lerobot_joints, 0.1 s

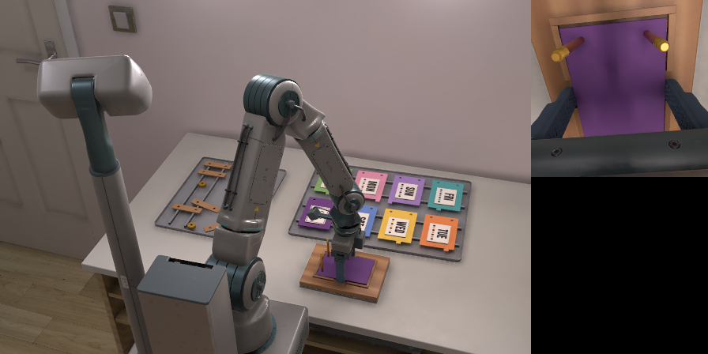R joints 7 28 -24 134 30 23 36, 373 -170 38, 0 1 -100, 100 -5 0, 89. Torso joints 499. Base. Camera -898 -452 1285, 75 28 -59, 31 -95 -6
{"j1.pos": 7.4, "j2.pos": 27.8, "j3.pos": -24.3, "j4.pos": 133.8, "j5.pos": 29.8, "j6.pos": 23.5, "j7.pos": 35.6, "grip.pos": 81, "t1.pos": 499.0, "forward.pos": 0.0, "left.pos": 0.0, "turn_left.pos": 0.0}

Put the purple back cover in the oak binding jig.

{"j1.pos": 7.1, "j2.pos": 27.2, "j3.pos": -24.8, "j4.pos": 133.6, "j5.pos": 29.3, "j6.pos": 24.6, "j7.pos": 36.0, "grip.pos": 77, "t1.pos": 498.8, "forward.pos": 0.0, "left.pos": 0.0, "turn_left.pos": 0.0}
